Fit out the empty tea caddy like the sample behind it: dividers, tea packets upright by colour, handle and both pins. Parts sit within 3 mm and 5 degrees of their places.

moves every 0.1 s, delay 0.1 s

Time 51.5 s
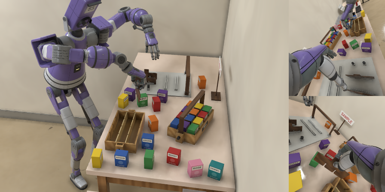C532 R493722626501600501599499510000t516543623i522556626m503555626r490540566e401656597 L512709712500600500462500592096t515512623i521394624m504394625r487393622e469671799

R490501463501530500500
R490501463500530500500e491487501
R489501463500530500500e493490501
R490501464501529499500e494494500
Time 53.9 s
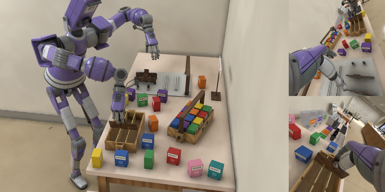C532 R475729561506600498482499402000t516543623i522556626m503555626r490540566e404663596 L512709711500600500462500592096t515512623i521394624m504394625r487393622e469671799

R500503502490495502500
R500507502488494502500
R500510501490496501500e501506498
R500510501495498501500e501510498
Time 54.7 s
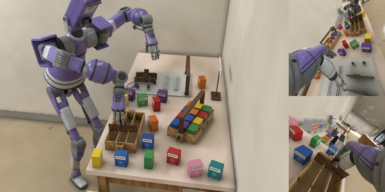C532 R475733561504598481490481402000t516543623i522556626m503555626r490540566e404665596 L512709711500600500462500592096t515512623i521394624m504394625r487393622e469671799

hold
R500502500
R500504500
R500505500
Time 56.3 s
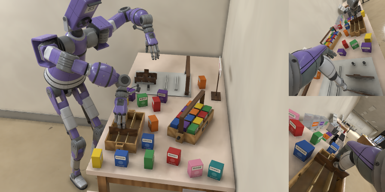C532 R476739561498598482491482402000t516543623i522556626m503555626r490540566e408669597 L512709711500600500462500592096t515512623i521394624m504394625r487393622e469671799

R500505500
R500505500
R500505500
R500506500
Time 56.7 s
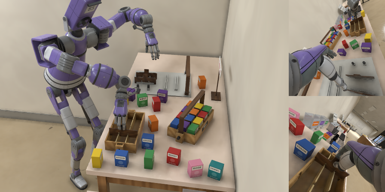C532 R476741561498598482491482402000t516543623i522556626m503555626r490540566e408670597 L512709711500600500462500592096t515512623i521394624m504394625r487393622e469671799

R500505500
R500505500
R500505500
R500505500
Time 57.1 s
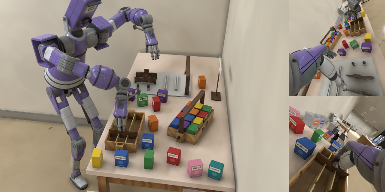C532 R476743561498598482491482402000t516543623i522556626m503555626r490540566e409671597 L512709711500600500462500592096t515512623i521394624m504394625r487393622e469671799

R500505500
R500506500
R500506500
R500505500e502499502
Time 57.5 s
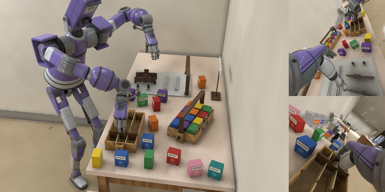C532 R476746561498598482491482402000t516543623i522556626m503555626r490540566e409673597 L512709711500600500462500592096t515512623i521394624m504394625r487393622e469671799

R500504500e503499502
R500504500e500503500
R499505500e499507498
Re498505498
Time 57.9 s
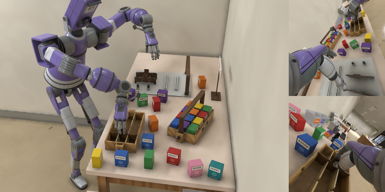C532 R476748561498598482491482402000t516543623i522556626m503555626r490540566e410674598 L512709711500600500462500592096t515512623i521394624m504394625r487393622e469671799

R500502500
hold
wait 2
Lr500502500
Li501500500m501500500r500520501
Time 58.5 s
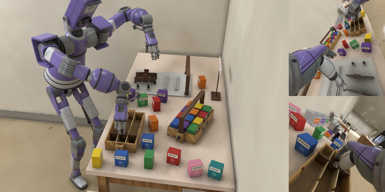C532 R476748561498598482491482402000t516543623i522556626m503555626r490540566e410675597 L512709711500600500462500592096t515512623i521394624m504394625r487393622e469671799

Li502500500r501552487
Lm502500500r502563458
Li502500500r502544447
Lr502516459
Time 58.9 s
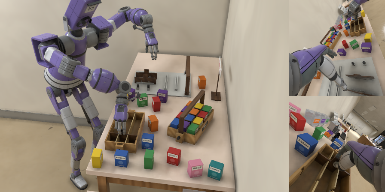C532 R476748561498598482491482402000t516543623i522556626m503555626r490540566e410675597 L512709711500600500462500592096t515512623i523394624m505394625r489454596e469671799

Lr501502485
Lr500500494
Rt499501501i499496499m501499500 L500502501500501500500t500498501i500506501m500503500
R500499500t499500500i500499500 L497512509500506500500t500492501i500511501m500508500r500499497
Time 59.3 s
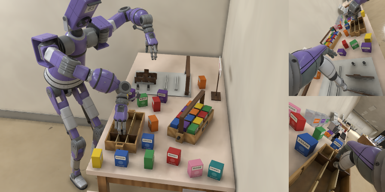C532 R476748561498598482491482402000t516542623i522556626m503555626r490540566e410675597 L512710712500600500462500593096t515512623i524396625m506394625r490460567e469671799

Rt500500499i500501500m500501500 L494524518500512500500t500489501i500514501m500512500
R499498500t500500499 L492534525500518500500t500488501i500512500m500512500
R500497500t500500499i500502499m499502499 L491540529500521500500t500488500i500511500m500512500
R500489500t500498500i500502500m499503500 L491544528500521500500t500488500i500511500m500512500
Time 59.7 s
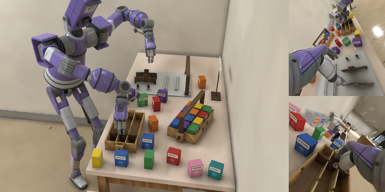C532 R476747561498598482491482402003t516540623i522558626m503557626r490540566e409675597 L509724722500600500486500599073t515498625i524412626m506409625r490460566e461671802

R499481500t500494500i500506500m499506500 L492544524500520500500t500488500i500511500m500512500e495511503
R494476501501496501500t500487501i501510500m501511500 L495538516500517500500t500488500i500511500m500512500
R487476503501492501500t500482501i501514499m502515499 L498528507500512500500t500489500i500505500m500510500
R474477505502487501500t499480501i501517500m503517500e462473485 L499515502t500497500i500504500m500505500
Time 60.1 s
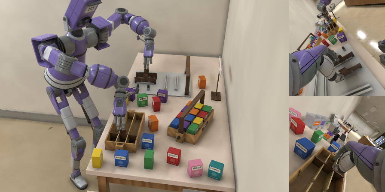C532 R473738562498598482497482402024t516529624i522568625m503568626r490540566e403668595 L506740729500600499510501599045t515484625i524425626m506423625r490460566e461675803

R461478508503484501500t499480501i501518500m502518500 L499505500501502500500t500498500m500503500
R453480511503482501500t499480500i501518500m502518500 Lt500501500m500501500
R451484512503481502500t500486500 Lt500492499i500504499m500504499r500500499
R451485512503480502500e428499490 Lt500498500i500501500m500501500r500501500
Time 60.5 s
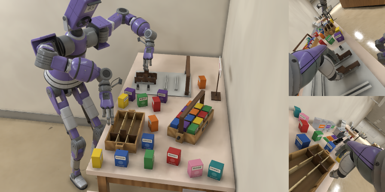C532 R457730565501599485520485403065t515508625i524587626m506587626r490540566e385660589 L506741729500600500512500599041t515482625i524427626m506426625r490460566e462675803

R452486512503481502500e427507495 Lt500494499i500502499m500503499r500500499
R450486512504481502500e424518500 Lt500501500i500498500m500499500r500500501
R451485511504481502500
R451488511503481502500
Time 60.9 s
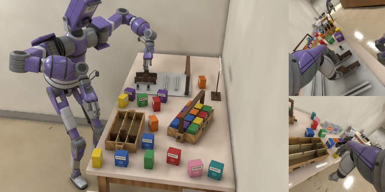C532 R436724571502599490547490412074t515502624i524591625m506591625r490540566e354662586 L506741729500600500512500599035t515478624i524428625m506428625r490460566e462675803

R452488512503481502500
R450487512503480502500
R451487511503481502500
R452488511503481502500
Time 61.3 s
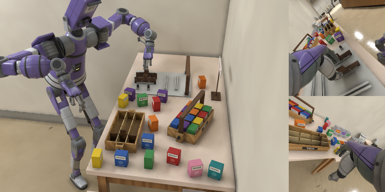C532 R415718576503600493570493429074t515502624i524591625m506591625r490540566e324674595 L506741729500600500512500599037t515479624i524427625m506427625r490460566e462675803

R452488511503481502500e460533535
R452489511504481502500e468526535
R453489511504482502500e474519533
R460490509503485502500e482515526
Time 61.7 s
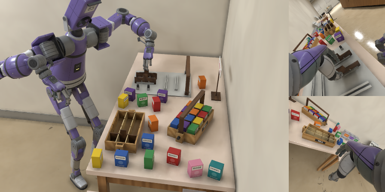C532 R395713581502600498587497451074t515502624i524591625m506591625r490540566e306688610 L506741729500600500512500599037t515479624i524427625m506427625r490460566e462675803

R472493506502489502500
R486496502502494501500
R495499500501498501500
hold
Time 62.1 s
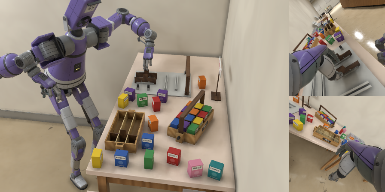C532 R385710583501600500593499463074t515502624i524591625m506591625r490540566e300693619 L506741729500600500512500599037t515479624i524427625m506427625r490460566e462675803

hold
L500507500t500498500i500502500m500502500
L500514500t500492500i500507500m500507500
L500516500t500489500i500511500m500511500
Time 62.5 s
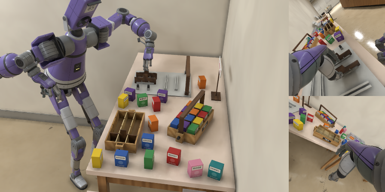C532 R385710583500600500593500463074t515502624i524591625m506591625r490540566e301693619 L506743729500600500512500599036t515478624i524428625m506428625r490460566e462675802

L501514500t500498500i500501500m500501500
L500509500t501486496i499506498m500506498r500500498
Lt500499500i500503500m500503500r500500499
Lt500499501i500503501m500503501
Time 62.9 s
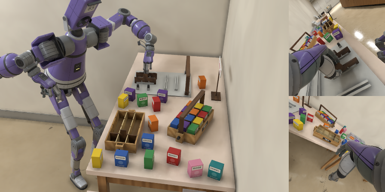C532 R385710583500600500593500463074t515502624i524591625m506591625r490540566e301693619 L506748729500600500512500599017t516467623i523435624m506435624r490460565e464675802

L500500500t499502502i500501501m500502501r500500501
Lt500493498i499503499m500504499r500500501
Lt502478492i498511496m500511495r500500498
Lt500494501i498507500m498507501r500500501
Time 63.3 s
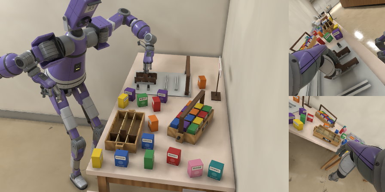C532 R385710583500600500593500463074t515502624i524591625m506591625r490540566e301693619 L506748729500600500512500599010t515465623i523439625m506440624r490460566e464675802

Lt501496501i498507499m498504501r500500501
Lt500497502i498507499m498508500
Lt501492500i498507499m499508500
Lt501488498i499507499m499508500
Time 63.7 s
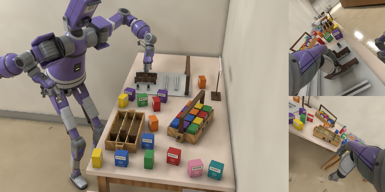C532 R385710583500600500593500463074t515502624i524591625m506591625r490540566e301693619 L506748729500600500512500599000t515461625i520446624m503446626r490460566e464675802

Lt502484496i500507499
R500500500 Lt502482493i501509498m501505497
Lt501487494i500510496m502501498
hold
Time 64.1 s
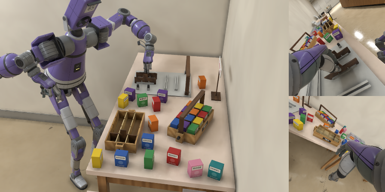C532 R385710583500600500593500463074t515502624i524591625m506591625r490540566e301693619 L506748729500600500512500599000t515460626i521446626m502446627r490460567e464675802

Lt499495497i499497500m501499498
Lt500491495i500496500m501498498
Lt501488493i500495500m501497498
Lt501486492i500499499m501500497
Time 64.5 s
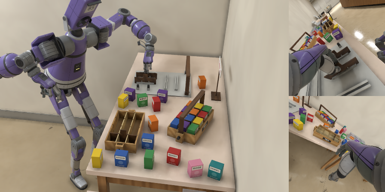C532 R385710583500600500593500463074t515502624i524591625m506591625r490540566e301693619 L506748729500600500512500599001t515457622i521442626m504442626r490460567e464675802

L500498500t501487494i500507497m501505498
L500487500t501489497i500511496m500511497
L500475498
L498464492e495500502
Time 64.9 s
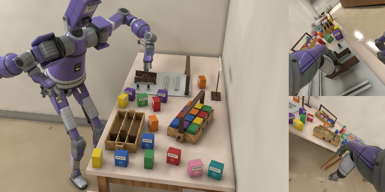C532 R385710583500600500593500463074t515502624i524591625m506591625r490540566e301693619 L506744729500600500512500599000t515456622i522442625m505442626r490460567e464675802

L497457483499501499500
L495460472t501487495m500508497
L493466463500501500500
L491474455
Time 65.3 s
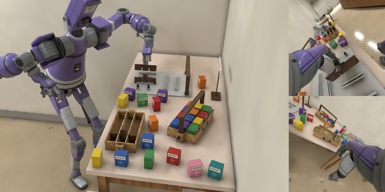C532 R385710583500600500593500463074t515502624i524591625m506591625r490540566e301693618 L504726718501600500513500599000t516456623i522442625m504443626r490460567e467675800

L491480451
L490486450499501499500
L490490450
L489493448
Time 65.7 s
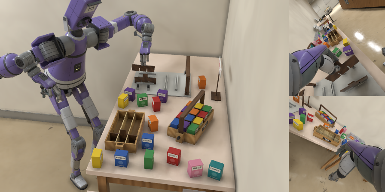C532 R385710583500600500593500463074t515502624i524591625m506591625r490540566e301693618 L501720699502600500514500599000t516456623i522442625m504443626r490460567e479676793

L490495448500501500500
L490497447
L490499449499500499500e532510453
L489500449e528509449
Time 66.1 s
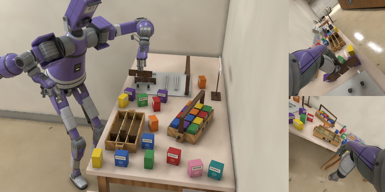C532 R385710583500600500593500463074t515502624i524591625m506591625r490540566e301693618 L497718676502600500515500599000t516456623i522442625m504443626r490460567e497682775

L489501448499501499500e525508446
L490503447e520507445
L490503447499501499500
L490505449
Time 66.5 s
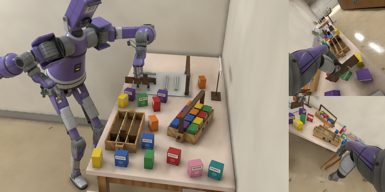C532 R385710583500600500593500463074t515502624i524591625m506591625r490540566e301693618 L492718651503600499516500599000t516456623i522442625m504443626r490460567e509686746

L490506449500501499500
L490506449499501498500
L490507449
L491507449e494501450
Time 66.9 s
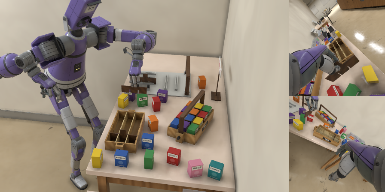C532 R385710583500600500593500463074t515502624i524591625m506591625r490540566e301693618 L488721631504600499517500598000t516456623i522442625m504443626r490460567e511688728

L491508449499501499500e491500451
L491509449e488501453
L491511450
L492513454499501499500
